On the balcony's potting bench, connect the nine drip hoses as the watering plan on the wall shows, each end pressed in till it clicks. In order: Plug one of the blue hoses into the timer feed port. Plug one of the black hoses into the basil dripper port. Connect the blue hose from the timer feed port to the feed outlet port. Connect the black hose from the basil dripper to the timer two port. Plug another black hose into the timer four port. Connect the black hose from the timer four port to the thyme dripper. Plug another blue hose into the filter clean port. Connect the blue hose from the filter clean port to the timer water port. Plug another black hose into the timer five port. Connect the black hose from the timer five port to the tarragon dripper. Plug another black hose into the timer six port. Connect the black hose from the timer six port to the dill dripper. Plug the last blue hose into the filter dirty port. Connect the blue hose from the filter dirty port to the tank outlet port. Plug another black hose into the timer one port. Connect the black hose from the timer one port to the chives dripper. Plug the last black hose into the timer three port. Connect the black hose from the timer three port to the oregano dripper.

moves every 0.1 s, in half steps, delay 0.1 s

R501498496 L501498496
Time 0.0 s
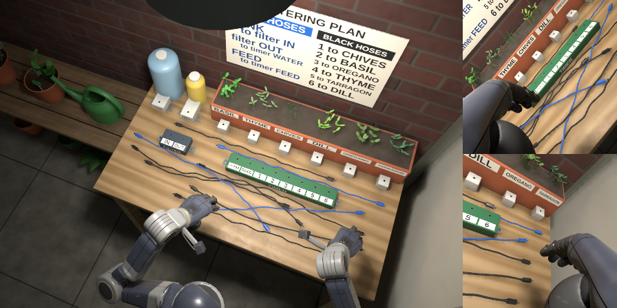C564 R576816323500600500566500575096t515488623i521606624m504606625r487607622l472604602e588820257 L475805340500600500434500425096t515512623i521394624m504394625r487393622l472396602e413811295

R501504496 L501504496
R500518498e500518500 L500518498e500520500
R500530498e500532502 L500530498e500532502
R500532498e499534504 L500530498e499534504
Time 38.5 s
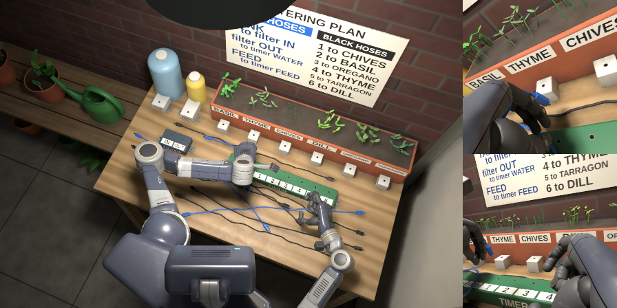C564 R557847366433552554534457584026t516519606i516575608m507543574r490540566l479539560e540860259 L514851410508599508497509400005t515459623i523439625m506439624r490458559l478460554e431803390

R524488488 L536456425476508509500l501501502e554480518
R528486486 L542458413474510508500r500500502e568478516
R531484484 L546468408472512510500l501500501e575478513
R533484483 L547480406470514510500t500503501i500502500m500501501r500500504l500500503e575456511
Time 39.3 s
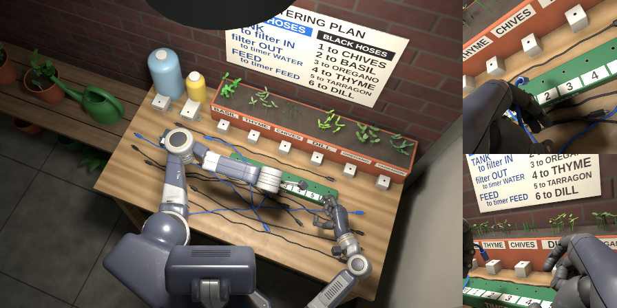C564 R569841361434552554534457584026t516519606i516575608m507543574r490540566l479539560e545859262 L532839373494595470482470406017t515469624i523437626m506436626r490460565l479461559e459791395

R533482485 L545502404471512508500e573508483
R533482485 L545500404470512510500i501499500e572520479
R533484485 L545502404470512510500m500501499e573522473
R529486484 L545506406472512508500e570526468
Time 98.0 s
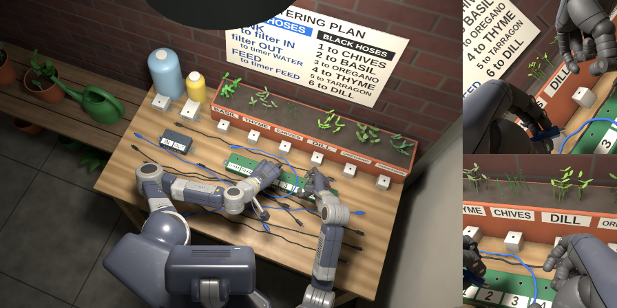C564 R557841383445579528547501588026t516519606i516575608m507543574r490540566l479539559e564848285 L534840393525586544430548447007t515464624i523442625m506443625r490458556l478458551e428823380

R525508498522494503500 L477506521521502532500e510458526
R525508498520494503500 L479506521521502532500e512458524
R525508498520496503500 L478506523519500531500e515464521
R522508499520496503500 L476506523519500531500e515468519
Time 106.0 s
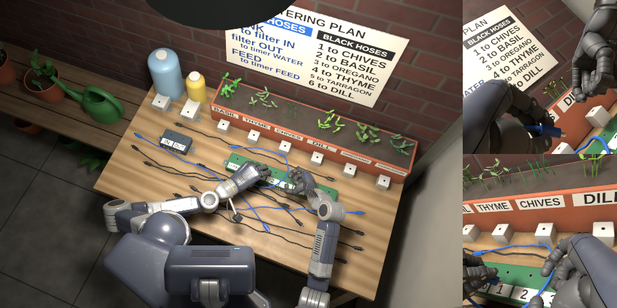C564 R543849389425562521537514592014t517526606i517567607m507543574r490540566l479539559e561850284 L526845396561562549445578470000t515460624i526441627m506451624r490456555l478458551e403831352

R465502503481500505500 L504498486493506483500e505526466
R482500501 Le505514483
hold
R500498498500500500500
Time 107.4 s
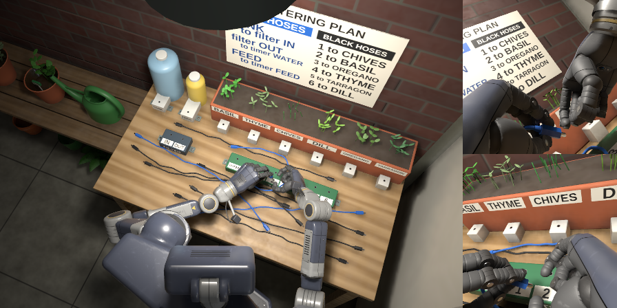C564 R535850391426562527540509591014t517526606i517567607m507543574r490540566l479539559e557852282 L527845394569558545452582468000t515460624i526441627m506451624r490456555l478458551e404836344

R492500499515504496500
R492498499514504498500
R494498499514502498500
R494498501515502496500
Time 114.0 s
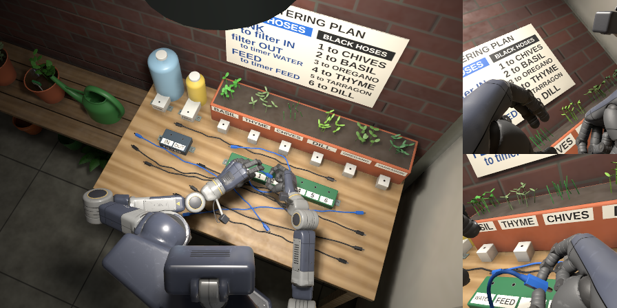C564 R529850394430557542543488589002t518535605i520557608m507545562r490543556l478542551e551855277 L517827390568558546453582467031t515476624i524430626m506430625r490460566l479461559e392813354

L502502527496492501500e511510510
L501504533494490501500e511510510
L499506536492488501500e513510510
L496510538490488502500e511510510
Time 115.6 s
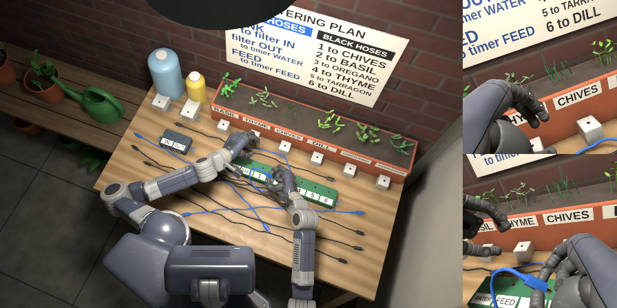C564 R529850394430557542543488589002t518534607i519556608m507545562r490543556l478542551e551855277 L516841418555582517466541415031t515476624i524430626m506430625r490460566l479461559e404823364

L522502491465508491500e521512511
L522496487467508491500e521512511
L521490483467510489500e519508511
L519488481468514487500e517506509
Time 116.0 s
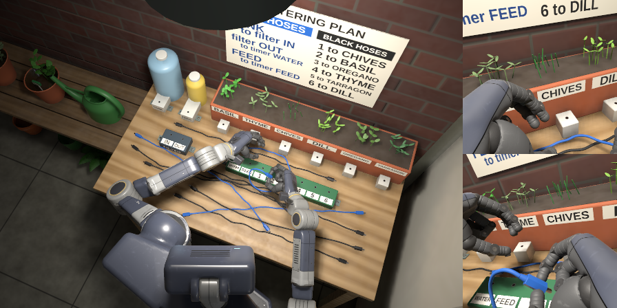C564 R529849394430557542543488589002t518534606i520556608m507545562r490543556l478542551e551855277 L521841416561579496463523410031t515476624i524430626m506430625r490460566l479461559e408825365

L519484479470516487500e515504510
L516480476472516488500e513502510
L514476476474518486500e511500510
L510474477478518486500
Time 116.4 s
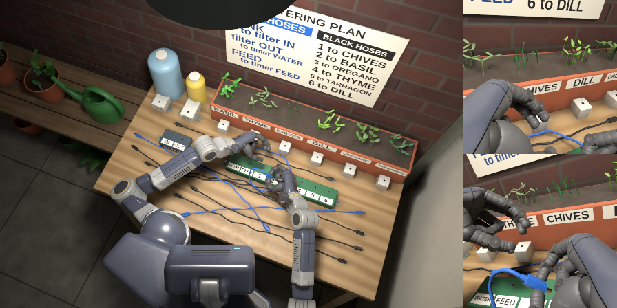C564 R529849394430557542543488589002t518534606i520556608m507545562r490543556l478542551e551855277 L525837411566569471454507412031t515476624i524430626m506430625r490460566l479461559e411826367

L505474481479518489500
L498476484483518489500e502490510
L492482489487518492500e496482512
L485486492489516494500e495480509
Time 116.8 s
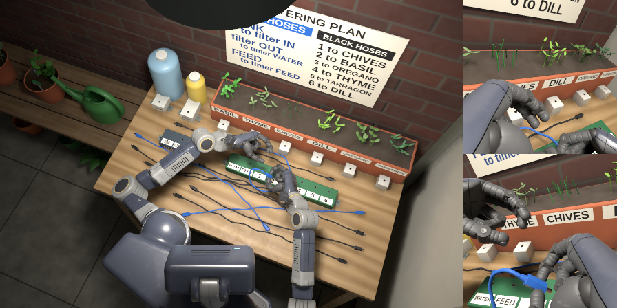C564 R529849394430557542543488589002t518534606i520556608m507545562r490543556l478542551e551855277 L525832407566558452442499419031t515476624i524430626m506430625r490460566l479461559e412825369

L481490495490516497500e493478509
L478496499494514499500e491478509
L478496501496512499500e491478509
L478496501498510500500e491478507
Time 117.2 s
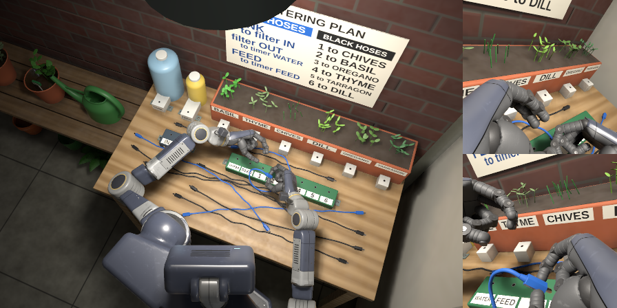C564 R529850394430557542543488589002t518534606i520556608m507545562r490543556l478542551e551855277 L521830406561553442433496426031t515476624i524430626m506430625r490460566l479461559e410820371

L480496501498510498500e493482505
L484496502e495486505
L488496500500504500500e497488506
L492496499500504500500e499492504
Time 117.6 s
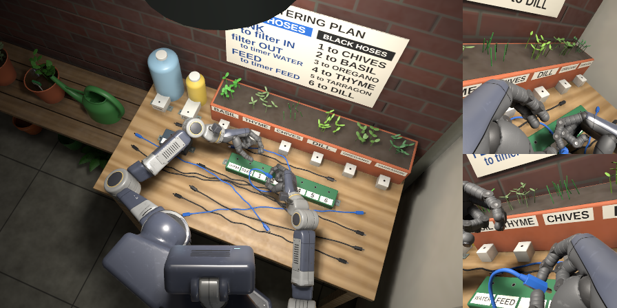C564 R529850394430557542543488589002t518534606i520556608m507545562r490543556l478542551e551855277 L516830407559552438429496430031t515476624i524430626m506430625r490460566l479461559e408816372

hold
hold
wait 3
L503498496
hold
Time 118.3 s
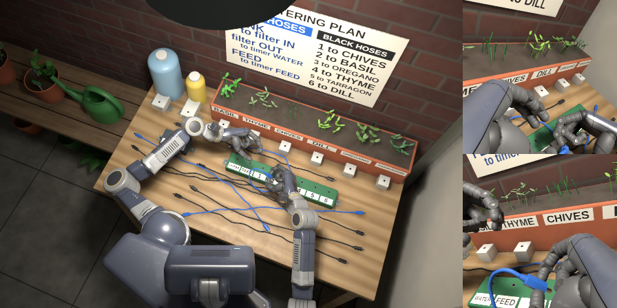C564 R529849394430557542543488589002t518534606i520556608m507545562r490543556l478542551e551855277 L516829407558551437428496431031t515476624i524430626m506430625r490460566l479461559e407815372

hold
hold
R501498496498504500500 L506506487500496500500t500498500i500502500m500502500
R501498496492510499500 L514512476500490500500t500494499i499504499m500504499r500499499l500499499
R503498496490510498500 L518516472502488498500t500499500i500502500m500501500r500499500l500499500
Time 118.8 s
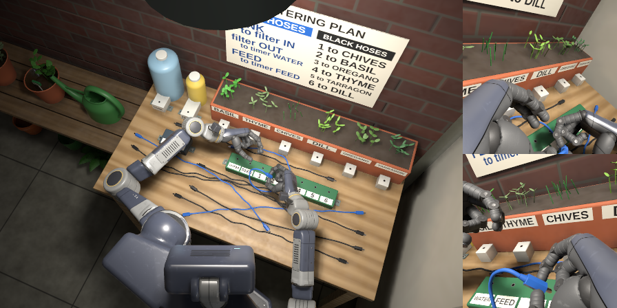C564 R529849394430558542544488589002t518534606i520556608m507545562r490543556l478542551e551855277 L516830406558551437429496430031t515476624i524430626m506430625r490460566l479461559e407815372

R503498496492510499500 L521516471502488498500r500500501
R503498496490510498500 L521516471502488500500l500500501
R503500496490510500500 L520516473502488500500i500499500e491498493
R503498496492510501500 L518514476500490500500e492496497
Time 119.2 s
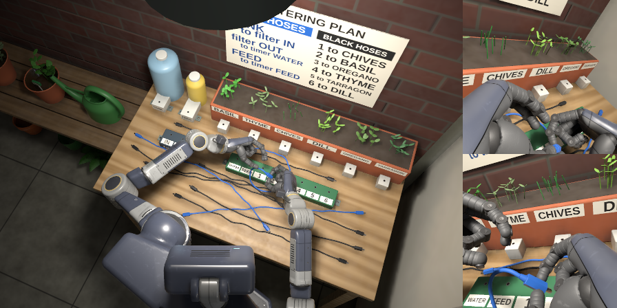C564 R530849394435562543552495585002t518534606i520556608m507545562r490543556l478542551e550855278 L522834400565552444436497423028t515474624i524432625m506431625r490460566l479461560e405818368

R501498496492508499500 L513512480500492500500e496498497
R501498496494506499500 L508506487e498500498
hold
hold
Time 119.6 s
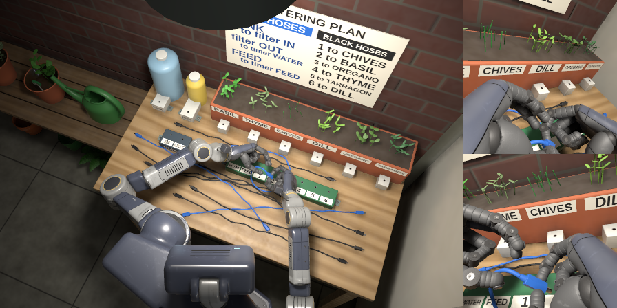C564 R530850394437564544557499582002t518534606i520556608m507545562r490543556l478542551e550855279 L524837397568552448440497420028t515474624i524431625m506431625r490460566l479461560e404817367

L503508492504498499500t500497500i500504500m500504500
L508520489506498499500i500502500m500502500r500500499l500500499
L510524487506500501500t500498500i500503500m500503500l500501500
L510522489506498501500t500498500
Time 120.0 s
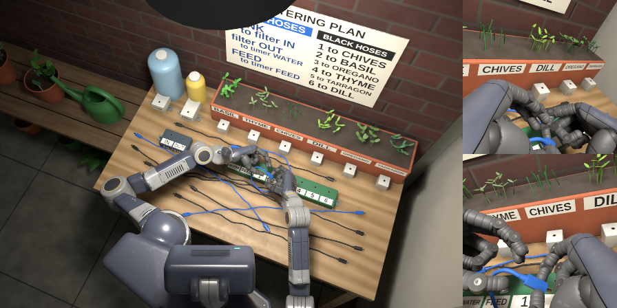C564 R530850394437564544557500582002t518534606i520556608m507545562r490543556l478542551e550855279 L525839396568552449441499419024t515472624i524434625m506434625r490460566l479461560e404819366

L505514493t501493499i499504499m500504499r500500498l501500498
Rt502506497i500494496 Lt500499500i500501500m500501500r500500501l501500500
Lr500500501
Lt499503501l500500501
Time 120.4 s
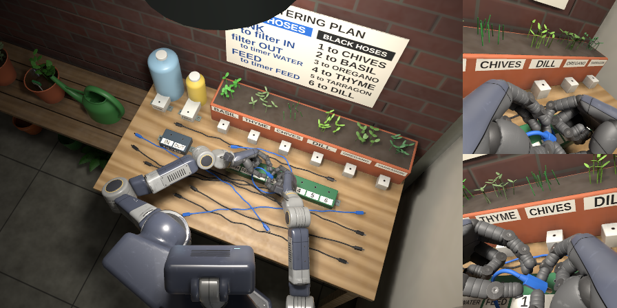C564 R530850394437564544557500582002t519534606i520556608m507545562r490543556l478542551e550855279 L526842395569554451441501419017t516468624i523437625m506437625r490460565l479461558e405820366

Lm500499500
Rt500505499 Lt500497500i500504500m500504500
Lt500495500i500505500m500505500
Lt500495500i500505500m500505500
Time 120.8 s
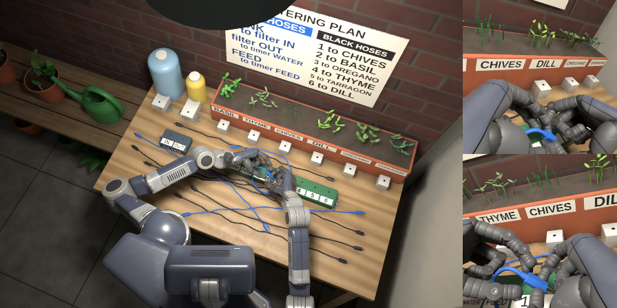C564 R530850394437564544557500582002t519534606i519557608m507545562r490543556l478542551e550855279 L526842395569554451441501419017t515469624i524438625m506437625r490460566l479461560e405820366

Lt500496500i500505500m500505500
Lt500496500i500505500m500505500
Lt500496500i500506500m500505500
Lt500496500i500506500m500506500
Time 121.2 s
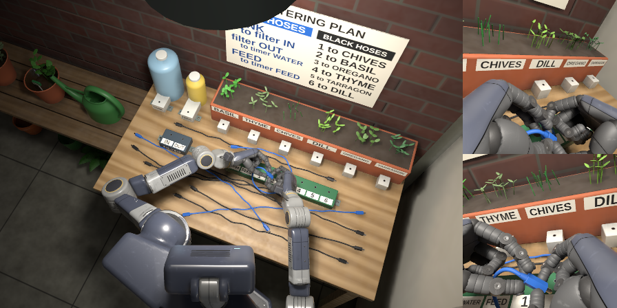C564 R530850394437564544557500582002t519534606i519556608m507545562r490543556l478542551e550855279 L526842395569554451442501419007t515464624i524443626m506442626r490460566l479461560e405820366

Lt500495500i500506500m500501499
Lt500500499i500506499
Lt500496499i499503499m500505498
Lt500492497i498504498m499509497r500500498l500500499
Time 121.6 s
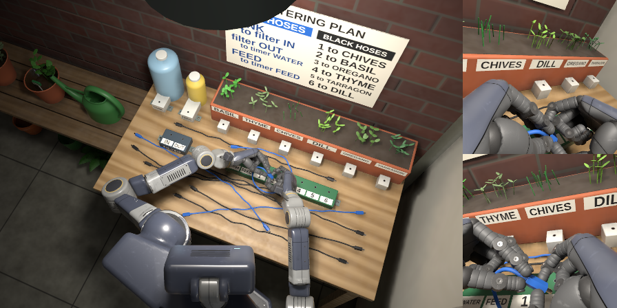C564 R530850393437564544557500582002t519534606i519556608m507545562r490543556l478542551e550855279 L526842395569554451442501419001t515462625i524449626m507443626r490460566l479461560e405820366

Lr500500497l501500497
Lt501490497
Lt502490497i500501499m500508497r500500497l501500497
Lt502489496m500509496r500500497l500500497
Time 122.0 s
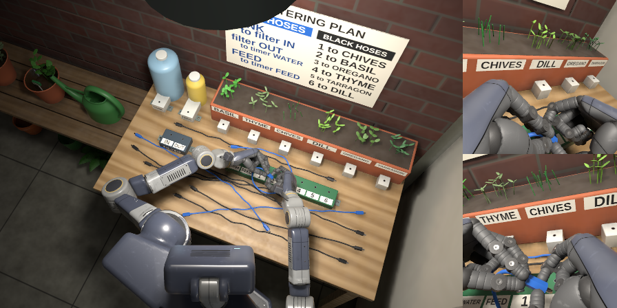C564 R530850393437564544557500582002t518534606i519556608m507545562r490543556l478542551e550855279 L526842395569554451442501419000t514462624i522454624m506444626r490460563l479461557e405820366

Lt502488496r500500497
Lr500500497l500500498
Lt502489497l500500498
Lt502495498i501494501m500504497r499500500l501500500
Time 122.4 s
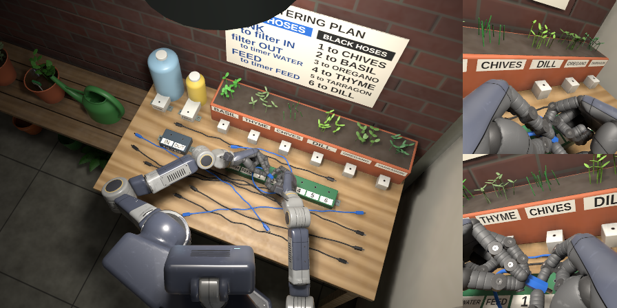C564 R530850393437564544557500582002t519534606i519556608m507545562r490543556l478542551e550855279 L526842395569554451442501419000t514462624i522455624m507444627r491460560l479461554e405820366

Lt501506500i502484503m500494499r500500502l500500503
Lt501514500i503478502m500487499r500499505
Lt500515500i502477501m500487499l500501503
Lt500510500i500482498r500499503l500500502
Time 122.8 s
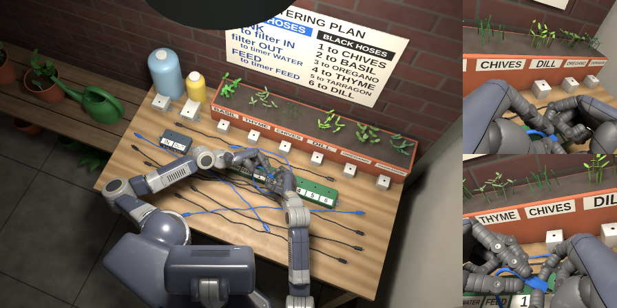C564 R530850394437564544557500582002t519534606i519556608m507545562r490543556l478542551e550855279 L526842395569554451441501419010t515466624i524444627m507438626r490460562l479461556e405820366

Li499493499r500500502l500500502
Lr500500502
Lm499500500l500500502
Li500501500
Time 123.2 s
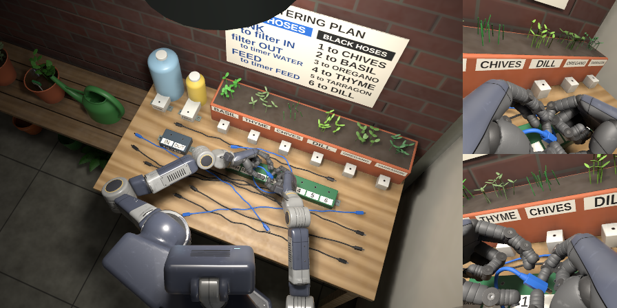C564 R530850394437564544557500582002t519534606i519556608m507545562r490543556l478542551e550854279 L526842395569554451441501419032t515476624i524430626m506429625r490459566l478461559e405820366

L500496498
L496486501498502500500
L493476505496502499500e497486510
L491474507496502499500
Rt500506497i501495497 L493476505496502499500
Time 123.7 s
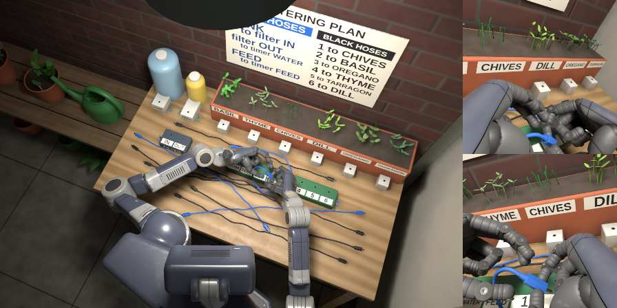C564 R530850394437564544557500582002t519534606i519556608m507545562r490543556l478542551e550855279 L525840396568553450441500419032t515476624i524430626m506429625r490459566l478461560e404819367

L496484501
hold
hold
hold
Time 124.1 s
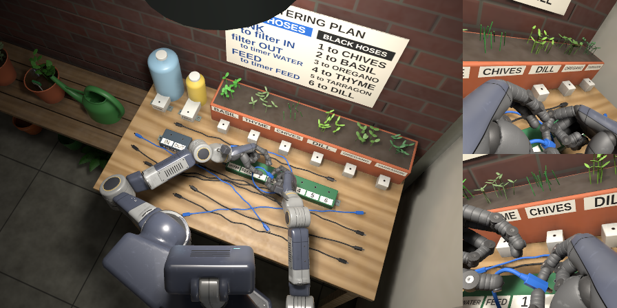C564 R530850394437564544557500582002t518534606i519557608m507545562r490543556l478542551e550855280 L524837397568552448440498420032t515476624i524430626m506429625r490459566l478461560e404818367

L505510495500502500500t500496500i500505500m500505500
L509522493498502500500
L511526492498502500500t500496500
L509524491t500499500m500501500
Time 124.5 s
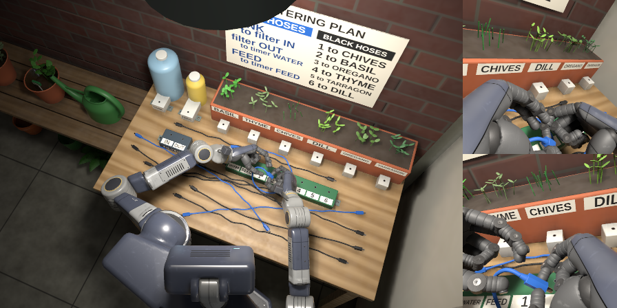C564 R530850394437564544557500582002t518534606i519557608m507545562r490543556l478542551e550855280 L525839396568551447439498420026t515474624i524434626m506433625r490459566l478461560e405819367

L505514493500502500500t501494499i500504499m500502499r500500498l501499498
Lt500499500i500501500m501500500r499500500l501500500
L500498498500500500500t500496499i500503499m500502499r500500499l500500499
Lt500501500i500499500m500500501r500500501l500500501
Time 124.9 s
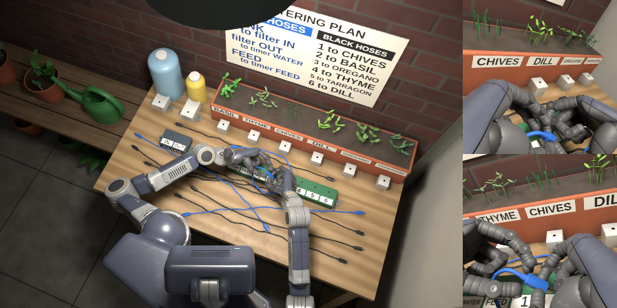C564 R530850394437564544557500582002t518534606i519557608m507545562r490543556l478542551e550855280 L526842395567551446438498421019t515470624i524437625m506435625r490459565l479461559e406822366

Lt500502501
Lt500502501i500498501
Lt500497501i500503501m500505500
Lt500495500i500504500
Lt500495500i500506500m500506500
Lt500495500i500506500m500505500
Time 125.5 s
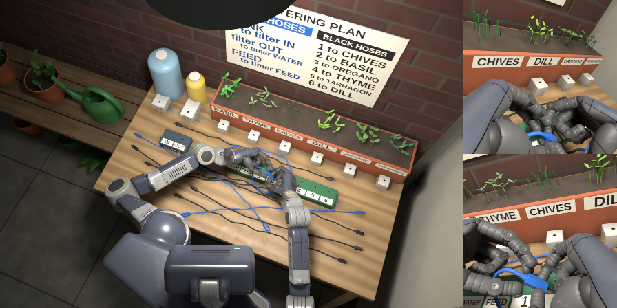C564 R530850394437564544557500582002t518534606i519557608m507545562r490543556l478542551e550855279 L526842396567551446439498421015t515468625i524438626m506439625r490459566l479461560e406822367

Lt500496500i500506500m500505500
Lt500495500i500506500m500506500
Lt500495500i500506500m500506500
Lt499500499i500506499m500501499
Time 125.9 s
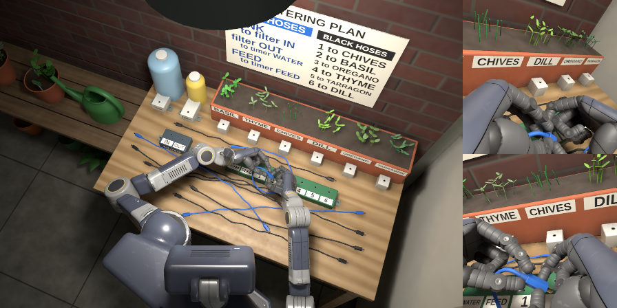C564 R530850394437564544557500582002t518534606i519557608m507545562r490543556l478542551e550855279 L526842396567551446439498421003t516463625i524446626m506445626r490459566l479461560e406822367

Lt499497499m500503499
Lt500492498i499504499m500506498l500500499
Lt501489498i498504499m500507498r500500497l500500497
Lt500490497l501500497
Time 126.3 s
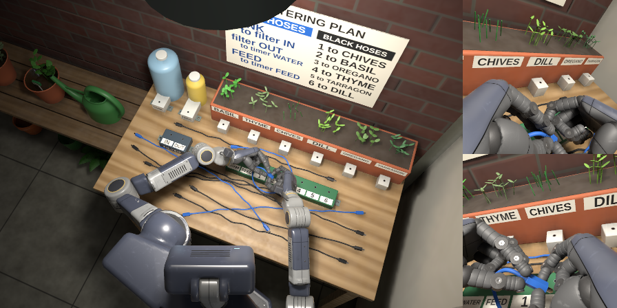C564 R530850393437564544557500582002t518534606i519557608m507545562r490543556l478542551e550855279 L526842396567551446439498421000t515463625i524450626m506445626r490459566l479461559e406822367

Lt500489497i498505498r500500497
Lt500490497i499505498r500500497l501499498
Lt500489497m499508497l500500498
Lt500489496i499506498m499508496r500500497l500500498
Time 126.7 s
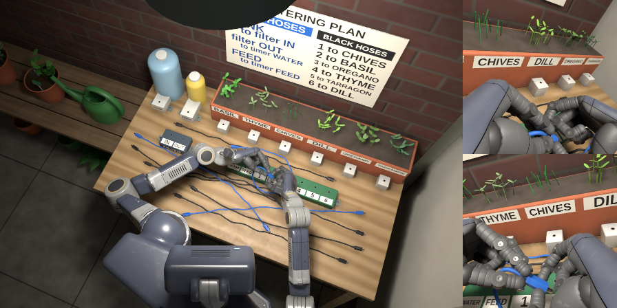C564 R530850393437564544557500582002t518534606i519557608m507545562r490543556l478542551e550855279 L526842396567551446439498421000t515462625i524449626m506445627r490459562l479461556e406822367

Lt501488496i498506498r500500497l500500498
Lt500487496m500508496l500499498
Lt500489497m500507497r500499497l500499498
Lt500488496m500507496l500499498
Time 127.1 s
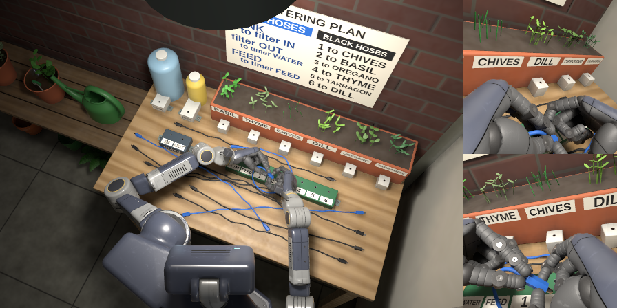C564 R530850393437564544557500582002t518534605i519557608m507545562r490543556l478542551e550855279 L526842396567551446439498421000t516461625i524450626m506447627r490460559l479460553e406822367

Lt500487496i498507498m500508496
Lr499499499l500499499
Rt500502499i500496498
Rt500501500i500499500
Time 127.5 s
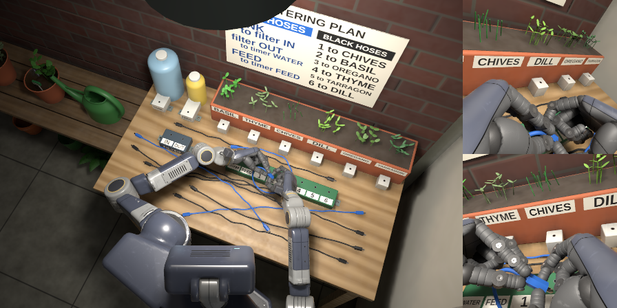C564 R530850393437564544557500582002t518535605i519557608m507545562r490543556l478542551e550855279 L526842396567551446439498421000t516461625i524450626m506446627r490459557l478459551e406822367

Rt500499500i500501500
Rt500497500i500503500
Rt500496501i500504500
Rt499492501i499508500m500499502r500499502l500499501 Lt501491497i499504499m500506497r500499499
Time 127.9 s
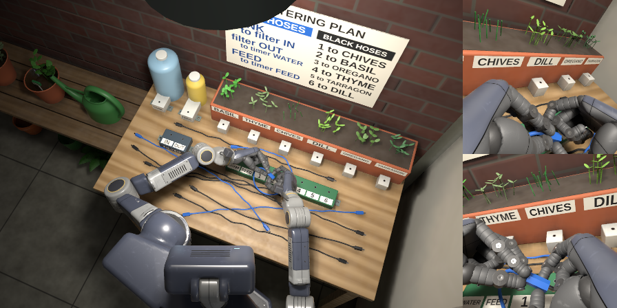C564 R530850393437564544557500582004t518533606i519558608m507545562r490543556l478542551e550855279 L526842396567551446439498421000t514460625i524452625m506447626r490458556l478459551e406822367

Rt498484500i498515500m500499507r500498504l500498503 Lr500499500
Rt497485501m500499508r500497505l501498506 Ll500500501
Rt499493500m500499507r500499506l501499503 Lt501492497r500500501
Rt499500500m499500505l500500502
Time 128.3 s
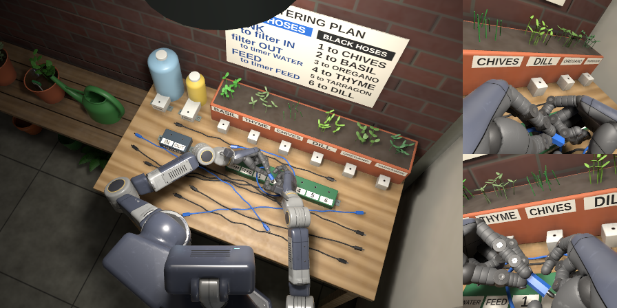C564 R530850394437564544557500582025t517519607i517572608m507544568r490541560l478540554e550855279 L527842396567551446438498421000t515459625i525452625m507448626r490457556l478458551e406822367

Rr500500504l500500502
Rt500501500m500500502r500500502
R505496495r500500502
R516490486m500500501l500500502 L500496498
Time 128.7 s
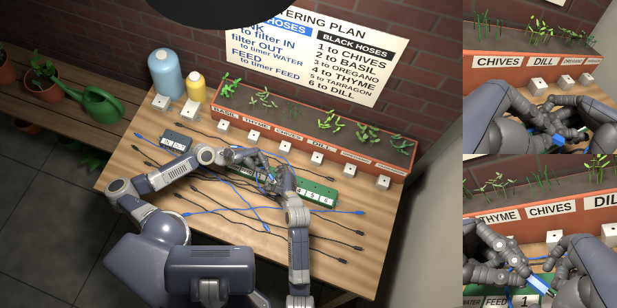C564 R530850394437564544557500582026t516518607i517575608m506544573r490540565l478540557e550855280 L526842396567551446438498421000t515459624i525452625m507448626r490458557l478458552e406822367

R524484475500500498500
R526482463501498494500 L499496496
R512484459502498488500l501499501 L498496500501496506500
R492490462503498482500 L493496505504492513500
